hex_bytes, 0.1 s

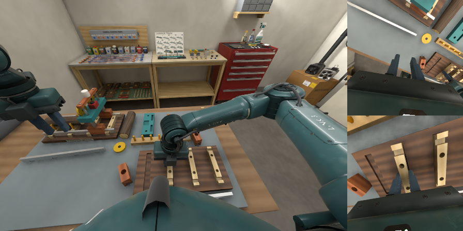R -15 442 207, -7 100 1, 100 7 5, 20. L -354 268 232, 0 100 0, 94 0 33, 30. Base. Camera 509, 0 67 74, 100 0 0

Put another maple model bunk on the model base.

7FF8038388017FC7C7E9B800800800800800800BB2800800800
